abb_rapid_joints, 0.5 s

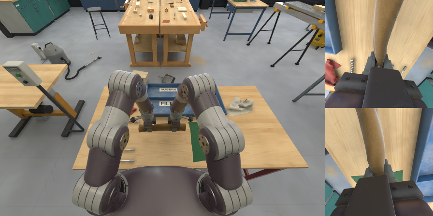R joints -16 43 19 98 0 19 -74, 435 -79 915, 0 0 -100, 100 2 0, 28. L joints -16 52 1 110 1 17 -74, 430 84 917, 0 0 -100, -100 -1 0, 23. Torso joints 800. Base. Head 0 52. Camera 19 0 1669, 61 0 -79, 0 -100 0
T_ROB_R: MoveAbsJ [-16.5,43.0,19.2,98.2,-0.4,19.3,-74.0], vmax, fine, tool0;
T_ROB_R: g_MoveTo 28.0;
T_ROB_L: MoveAbsJ [-15.8,51.6,1.4,110.3,0.8,16.8,-74.3], vmax, fine, tool0;
T_ROB_L: g_MoveTo 23.5;
Set_torso [800.4];
Set_base [0.0,0.0,0.0];
Set_head [0.0,52.1];

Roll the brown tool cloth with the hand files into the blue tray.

T_ROB_R: MoveAbsJ [-16.4,43.2,19.1,98.0,-0.3,19.5,-74.2], vmax, fine, tool0;
T_ROB_R: g_MoveTo 18.2;
T_ROB_L: MoveAbsJ [-15.7,51.7,1.3,110.2,1.3,16.9,-74.9], vmax, fine, tool0;
T_ROB_L: g_MoveTo 13.6;
Set_base [3.2,-1.6,0.0];
